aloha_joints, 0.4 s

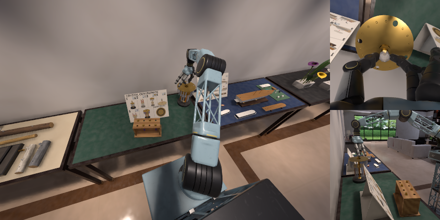R joints 36 58 19 52 -16 73 -117, 848 -413 303, -1 1 -100, -12 99 1, 23, tips 0 -26 176, 30 119 161, 0 21 177, -30 119 162. Torso joints 664. Base. Head -22 48. Camera 14 173 963, 62 -25 -74, -38 -93 0
[0.621, 1.014, 0.327, 0.907, -0.286, 1.268, -2.042, 0.15, 0.000, -0.026, 0.176, 0.030, 0.119, 0.161, 0.000, 0.021, 0.177, -0.030, 0.119, 0.162, 0.664, 0.000, 0.000, 0.000, -0.385, 0.837]

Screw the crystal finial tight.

[0.563, 1.000, 0.186, 0.908, -0.161, 1.256, -1.370, 0.06, 0.000, -0.006, 0.168, 0.030, 0.107, 0.170, 0.000, -0.003, 0.166, -0.030, 0.106, 0.170, 0.664, 0.000, 0.000, 0.000, -0.385, 0.837]
